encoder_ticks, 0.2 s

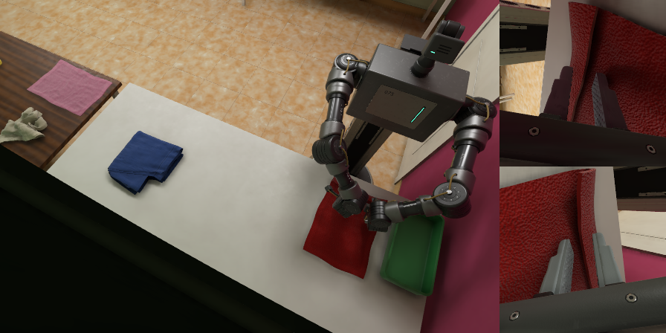R joints 85 -8 -127 67 -68 53 71, 384 -31 30, -72 0 -70, -70 0 72, 23. L joints 87 3 -130 76 -66 50 69, 388 112 29, -72 0 -69, 69 0 -72, 23. Torso joints 745. Base. Camera 1048 -227 1272, -41 -20 -89, -45 90 1
3012,1962,606,2806,1272,2652,2858,23,3039,2078,573,2911,1298,2622,2828,23,745,0,0,2048

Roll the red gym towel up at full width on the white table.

3026,2014,680,2916,1277,2531,2935,28,3057,2130,633,3019,1310,2509,2907,28,745,0,0,2048
